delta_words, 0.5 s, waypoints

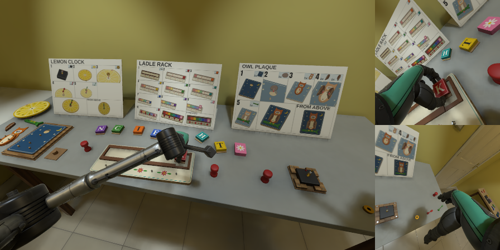R 474 224 183, 0 100 -1, 84 1 54, 96, tips 15 -12 123, 21 106 124, 4 106 125, -13 107 122, -28 104 102. L -38 455 384, -12 99 12, -18 10 -98, 41, tips 15 -19 125, 24 -75 126, 6 -75 126, -10 -40 66, -21 -39 60. Base. Head 11 32. Camera 494, -2 63 77, 100 3 0

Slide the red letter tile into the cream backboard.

R right 0t500500500 L down 1 close 16t500488498i499504499m500505498r500500495l501500497 B500500500 E500500
